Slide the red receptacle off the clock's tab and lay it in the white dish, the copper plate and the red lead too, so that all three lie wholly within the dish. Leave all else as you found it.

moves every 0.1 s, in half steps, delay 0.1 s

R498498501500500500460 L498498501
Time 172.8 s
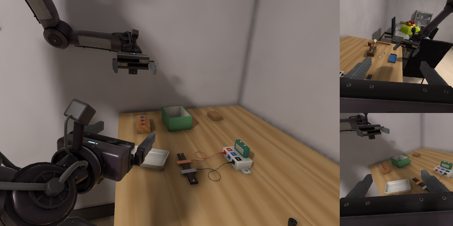C522 R475543342523512596597509475110e414468254 L471520400526517405404492473110e381494462

R508496509497504502460 L501498502
R524494520493510507460 L504496502501496497500e502496506
R542494533486516511500 L513494506500492496500e498494511
R553490542481522515460 L523490509500490493500e500492514
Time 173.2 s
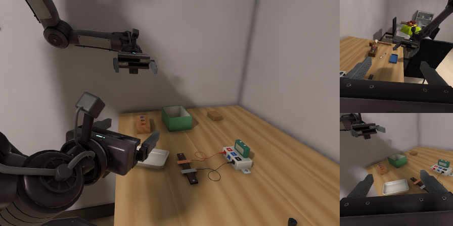C522 R480542346529519594594512468092e415467254 L473519400529517406405494470110e380493463

R560488547479526516460 L531486516501486490500e499490517
R562490546478526518460 L538482519500484488500e495492515
R561490544478524518460 L543478523499480487500e495492515
R560488547478524518472 L548474531499478484500e494486520
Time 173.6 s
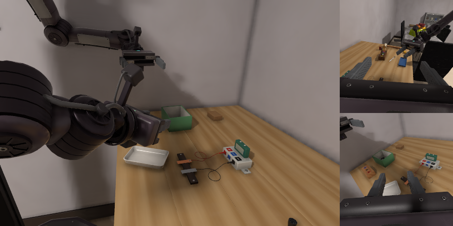C522 R495540355542537582584518449034e419468257 L482515402541513410409502459110e379492467

R559488553477526517500 L548472543501476483500e493484523
R489496509501498497500 L494500513497500499500
R462502489 L493500511
hold
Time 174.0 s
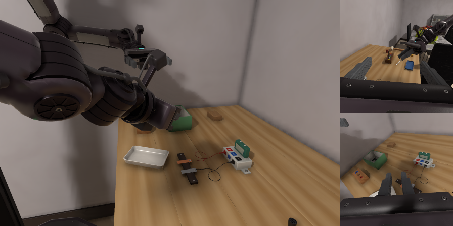C522 R498540357545542579581519445020e421469258 L484514402544511411410504456110e379491468

R496496509 L494502513
hold
L494498509
R493496504 L494498506e509508487
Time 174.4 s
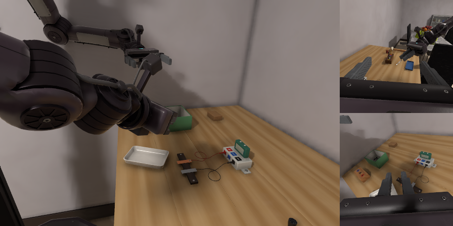C522 R498540358544541580581519445020e421469258 L485514403544511411410503456110e378491468

Le510510482
Le508500497
R498498501 L498500504
hold
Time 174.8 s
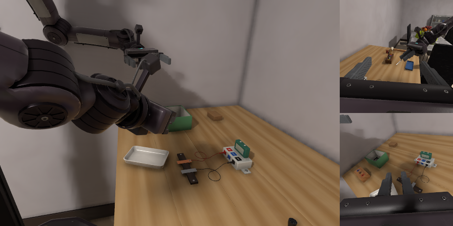C522 R497540358544541580581519445020e421469258 L484514403544511411410504456110e378492467

R511496514495504503500 L505496508498494501500e500498504
R528494525489512509500 L515492512497486502500e490496506
R541490538484518512500 L519486523495480503500e482500497
R547486548481522515500 L519482533492474503500
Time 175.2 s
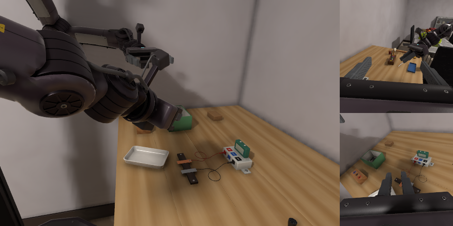C522 R504539361548549573575520437020e425470261 L488512404552510415415501448110e376492467

R549486552479524516500 L518480532489472502500
R481498493504494495500 L495498508500500500500
hold
hold
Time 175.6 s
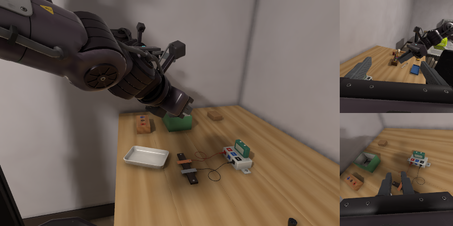C522 R505539362549551571574520435020e426471262 L488511404553509416416500446110e376492466

R500496512 L498502511
hold
L497498507
R496498505 L497498507e506508487
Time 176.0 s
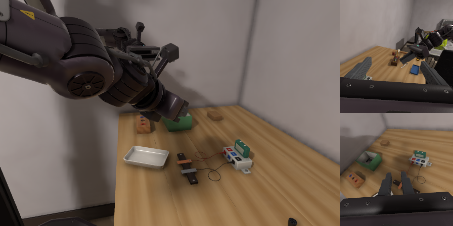C522 R505538363549551571574519436020e426471263 L488511404553510416416500446110e376492466

Le507512481
hold
hold
R496500493 L498498497
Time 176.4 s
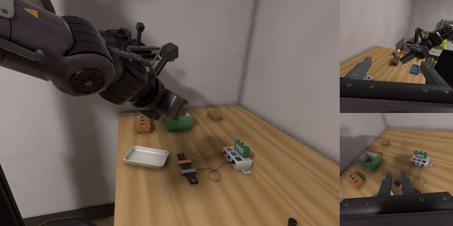C522 R505538364549551571574519435020e426471263 L488511406553509416416500446110e376493464

R495498496 L498498497
hold
R506496510497504502500 L506492498497494499500
R523494521490510506500 L518482495494484502500
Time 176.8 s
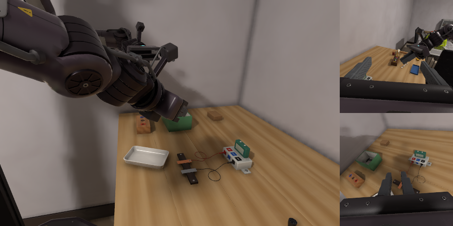C522 R506538364549552570573519434020e426471263 L489510405555509417417500445110e376494463

R539492532486516511500 L524476501489478502500
R551490539482522516500 L524474511489476502500
R557488542480524517500 L520476528489474502500
R557486542479524516500 L516476540488472503500
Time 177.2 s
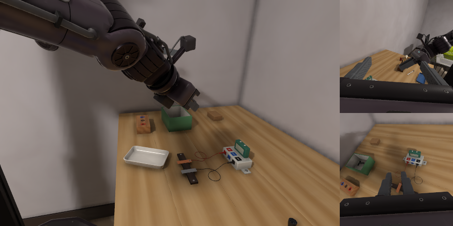C522 R517537372552565555560518422020e436474274 L495505407569504428428493431110e371497457

R553488542479524516500 L514476548488472503500
R552488541479526516500 L511478555489472505500e477510467
R553486540477526517500 L507482560487470506500
R553486540480524517500 L502484563487470506500
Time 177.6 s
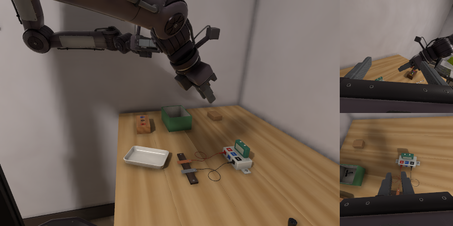C522 R530534381551579533542510410020e449473295 L498501419583501445445483418110e364499450

R548486538482522516500 L498486565489472505500
R540486534482520513500 L497488566489472505500
R532488527485518510500 L494490558489476505500
R522492517488514507500 L492492548490482504500
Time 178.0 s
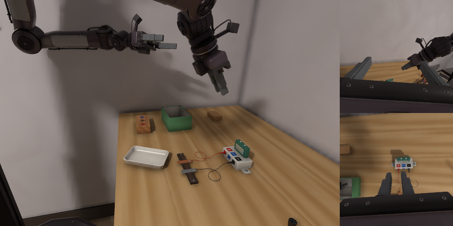C522 R539532389546587515527502404020e457466319 L498499434593501463464474410110e358499446

R511494507494508506500 L492496529496488500500e497504483
hold
hold
L498498494500500500500
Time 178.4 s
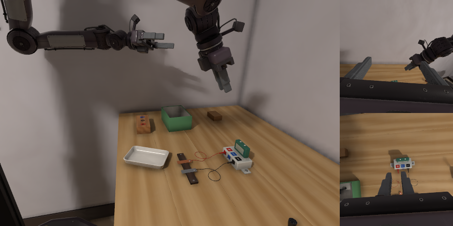C522 R541532390544589511523500403020e458463325 L497498438595500468469472409110e357499443

hold
L497498499
hold
R494496499 L496496498
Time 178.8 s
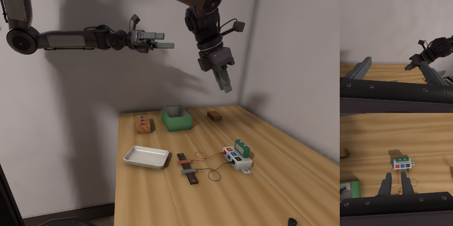C522 R541532391544589511523500403020e458463325 L497498438595500468469472409110e357499443

hold
hold
hold
R498502497 L498502497
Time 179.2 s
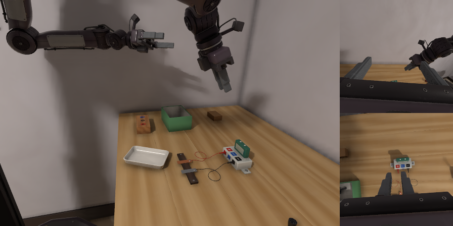C522 R541531391544589511523500403020e458463325 L497498438595500468469472409110e357499443

R496510498e499510506 L497510499e506512501
R496520498e500524504 L497520499e506526501
R498530497e500532504 L498530497e507536503
R498538497e502536506 L498538497e507540503
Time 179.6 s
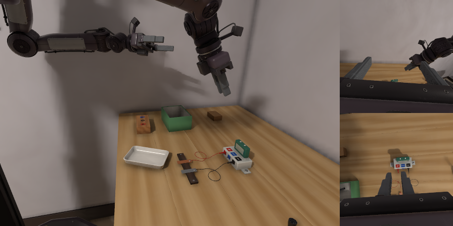C522 R541536391544589511523500403020e458468325 L497503438595500468469472409110e357504443

R496546498e500540507 L498548497e506542501
R496548498e500540507 L498548497e506542501
R496542498e500538507 L498540497e506542501
R498536497e502538506 L498538497e506542501
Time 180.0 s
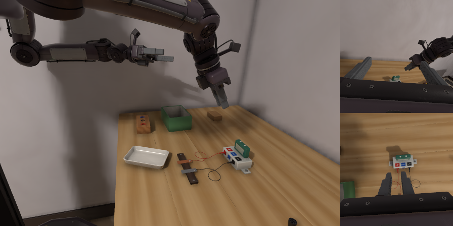C522 R541547391544589511523500403020e457478325 L497514438595500468469472409110e357513443

R498536497e500538504 L499538498e506542501
R498540497e502538506 L499538498e506542501
R496540498e500538507 L498538497e506542501
R496536498e502538506 L496538498e506542501
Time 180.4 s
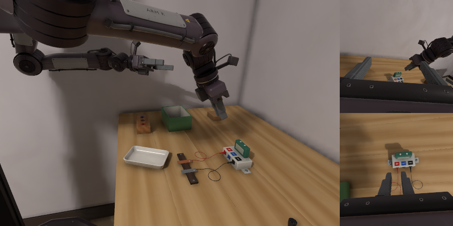C522 R541556391544589511523500403020e457487325 L497523438595500468469472409110e357522443

R498536497e500538504 L496538498e506542501
R498538497e500538507 L499538498e506542501
R496540498e500538507 L499538498e506540501
R497536499e502536506 L498536497e506540501
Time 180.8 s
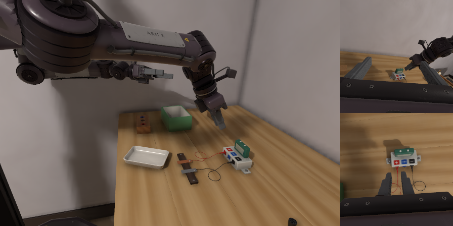C522 R541565391544589511523500403020e457496325 L497532438595500468469472409110e357531443

R498538497e502536506 L498538497e506542501
R498538497e500538504 L499538498e506542501
R498538497e500538504 L499538498e506542501
R499538498e502538506 L498538497e506542501
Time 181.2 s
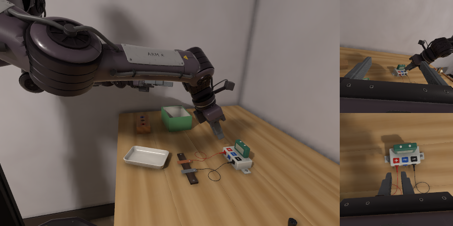C522 R541574391544589511523500403020e457505325 L497541438595500468469472409110e357540443

R498540497e500538507 L496540498e504542502
R496536498e500538504 L497538499e506542501
R496530498e502536503 L499530498e506542501
R498520497e502530503 L498518497e506536501
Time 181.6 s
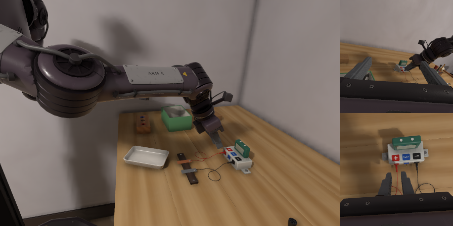C522 R541583391544589511523500403020e458514325 L497549438595500467469472409110e357549443

R498508497e500516504 L499508498
hold
hold
hold
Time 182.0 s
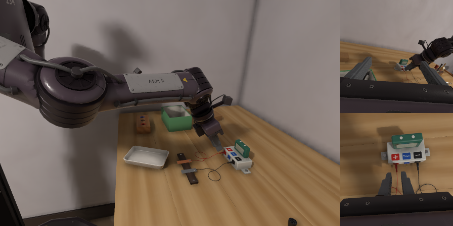C522 R541584390544589511523500403020e458516325 L497550438595500468469472409110e357551443

hold
R499502498
R506514498
R513526501
R514528503499500498500
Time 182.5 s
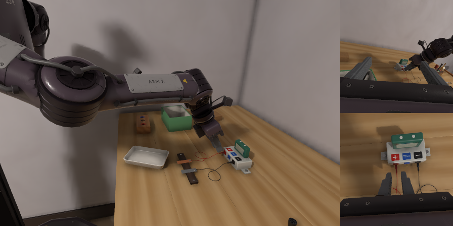C522 R542586391544589511523500403020e457516328 L497550438595500468469472409110e357551443

R513524501
R507516500
R502510499
hold
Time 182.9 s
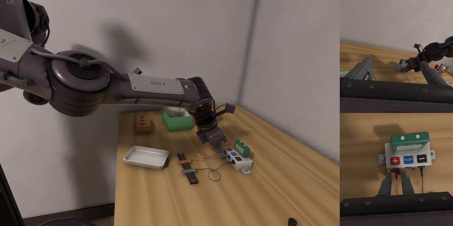C522 R545591392545589510523499403020e457514333 L497550438595500468469472409110e357551443

hold
hold
R498498497500500500480
hold
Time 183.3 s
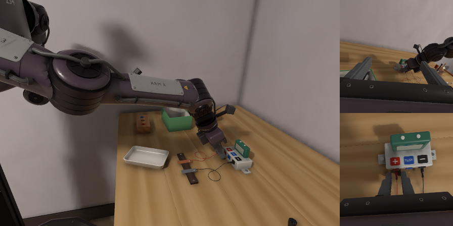C522 R545592391545589510523499403020e457514333 L497550438595500468469472409110e357551443

hold
hold
hold
hold
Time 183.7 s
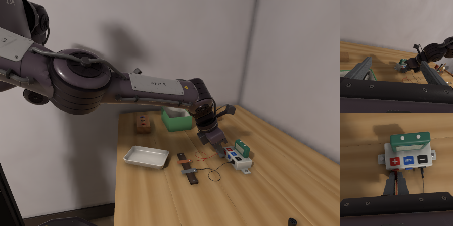C522 R545592391545589510523499403005e457514333 L497550438595500468469472409110e357551443

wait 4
R495496496
hold
hold
hold
R492496495
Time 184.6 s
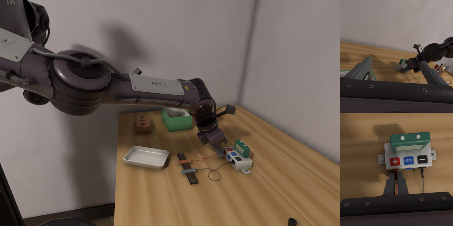C522 R545592391545589510523499403005e457514333 L497550438595500468469472409110e357551443

R489496493
R483498492
R477496491
R475496490
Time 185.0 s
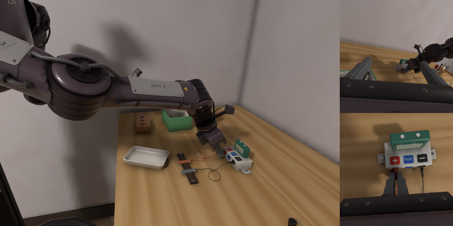C522 R542591390545589510523499403005e457516329 L497550438595500467469472409110e357551443

R480498491499500503500
R476506492497500514500
R471510492495500522500
R472506494496500519500
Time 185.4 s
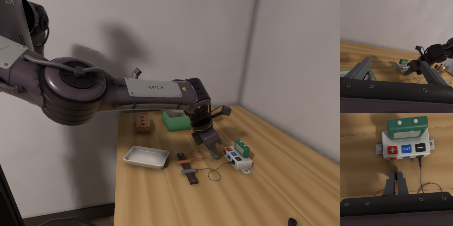C522 R538593389537593508523500403005e457516330 L497550438595500468469472409110e357551443

R480502494497500514500 L496498498
R488500496498500508500
hold
hold
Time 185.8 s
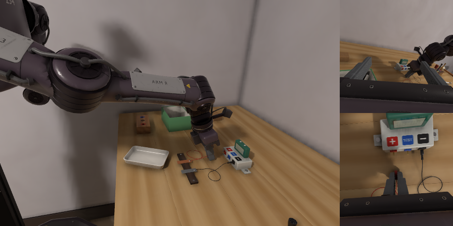C522 R536594389530595507524499403005e457513334 L497550438595500468469472409110e357551443

hold
R498496497502500499510
hold
R495498496500500500500
R496498498
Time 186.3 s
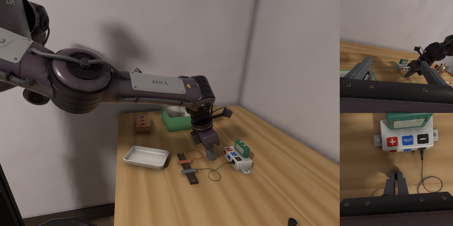C522 R536594389530595507523500403005e457514333 L497550438595500468469472409110e357551443

hold
hold
R493486497
R490466495
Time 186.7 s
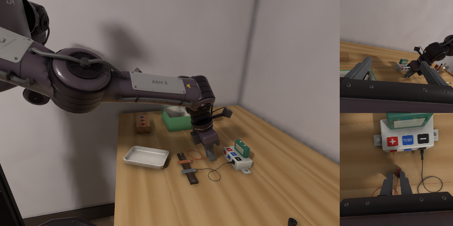C522 R536593389530595507524500403015e457514333 L497550438595500468469472409110e357551443

R472458489500500500511
R443464481
R423476475
R415488473
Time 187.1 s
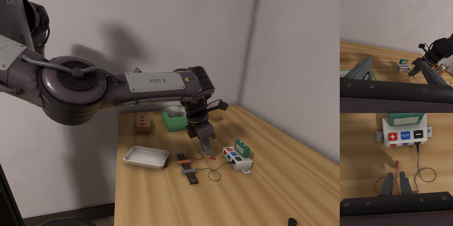C522 R527585387531595507524500403016e456520321 L497550438595500467469472409110e357551443

R415500473
R420504477
R433506481
R451508486
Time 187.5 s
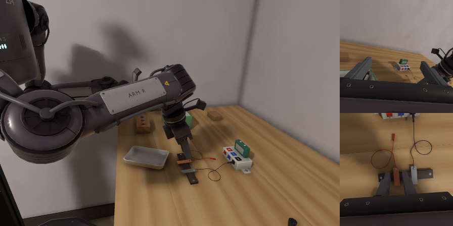C522 R510585382531595507524500403026e450529311 L497550438595500467469472409110e357551443

R469508491
R485506495
Re495506503
hold
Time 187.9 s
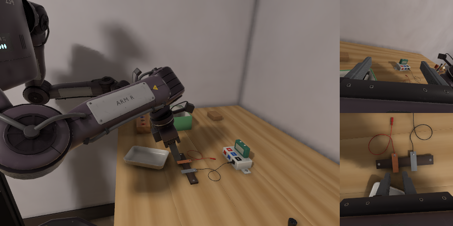C522 R504587380530595507524500403026e448531310 L497550438595500467469472409110e357551443

hold
R502510499
R506522501502500499500
R507524500
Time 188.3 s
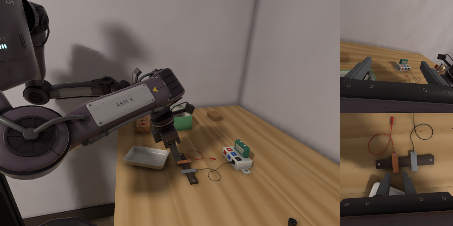C522 R505589380530595507524500403026e447532310 L497550438595500468469472409110e357551443

R507520500
R503514501
R500508500
hold
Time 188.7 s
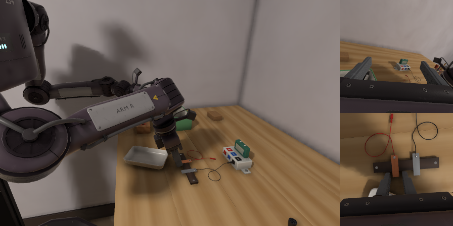C522 R506593381530595507524500403026e447532309 L497550438595500468469472409110e357551443

hold
R499498498500500500474
hold
hold
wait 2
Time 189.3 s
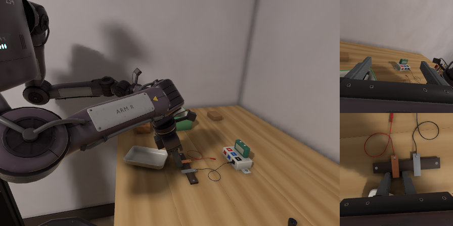C522 R506593381530595507524500403019e447532309 L497550438595500468469472409110e357551443

hold
hold
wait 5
R500482500500502500500
R498466501
